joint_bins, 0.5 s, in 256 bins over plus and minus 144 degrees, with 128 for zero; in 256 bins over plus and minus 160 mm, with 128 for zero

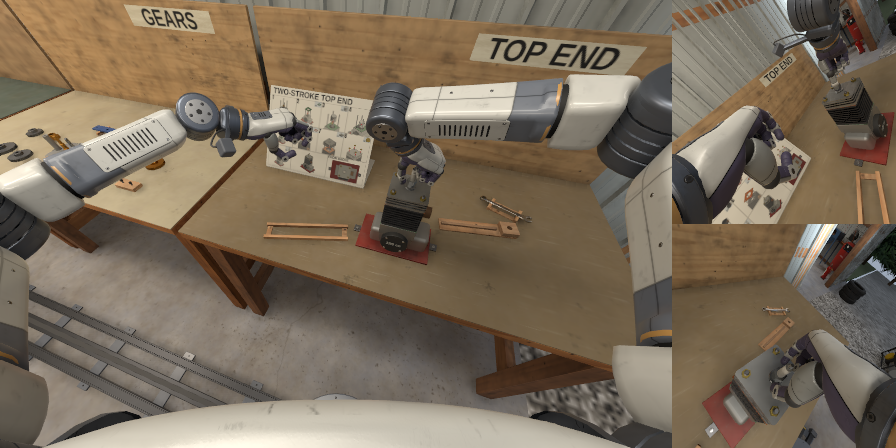R joints 105 27 -110 94 76 -104 150, 590 -189 246, 17 2 -99, 11 -99 0, 21, tips 15 22 124, 15 70 125, 6 44 70, -10 40 62, -22 40 56. L joints 81 46 -80 89 122 -34 -42, 639 85 292, 22 -45 -87, -39 78 -50, 10, tips 18 -29 106, 18 -65 108, 6 -44 74, -10 -40 66, -21 -39 59. Torso joints 766. Base. Head 0 50. Camera 127 1 633, 64 0 -77, 0 -100 0

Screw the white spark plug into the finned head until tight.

131 144 126 141 116 158 85 53 128 128 128 128 128 128 128 128 130 128 128 131 128 128 129 128 128 128 128 128 128 128 28 128 128 128 128 128 128 128 128 128 128 128 128 128 128 128 128 128 128 128 128 128
